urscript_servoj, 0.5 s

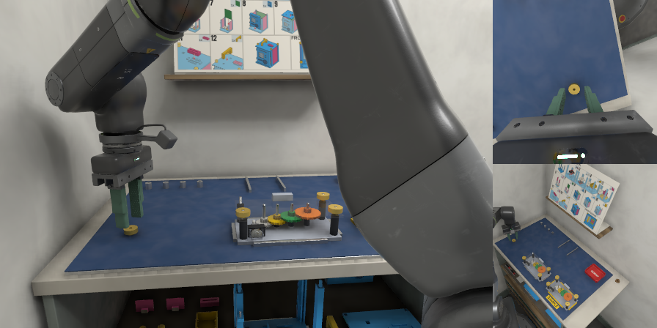R joints -73 37 79 0 64 -21, 275 478 845, -1 0 -100, -100 -6 1, 37. Torso joints 319. Base. Camera -165 143 1074, 94 25 -25, 26 -97 0
servoj([-1.2693, 0.6445, 1.3803, 0.0068, 1.1195, -0.3602])
rq_move(170)
set_torso([0.319])
set_base([0.000, 0.000, 0.0000])

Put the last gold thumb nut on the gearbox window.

servoj([-1.2709, 0.6503, 1.3755, 0.0090, 1.1178, -0.3904])
set_base([0.000, 0.000, -0.0002])
